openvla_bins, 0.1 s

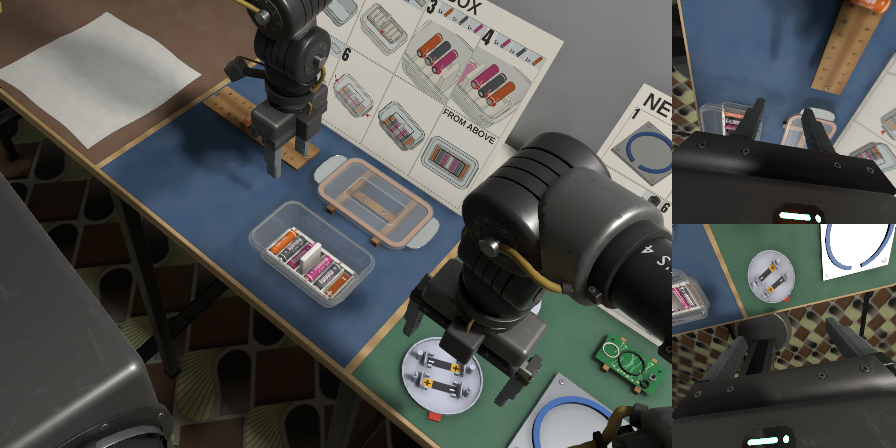R 131 145 708, -8 59 80, 76 56 -33, 110. L -72 -99 982, -9 59 80, 63 -59 50, 52. Camera 825, 9 -59 -81

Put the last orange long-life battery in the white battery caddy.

128 128 128 128 128 128 255 120 112 138 128 128 128 121
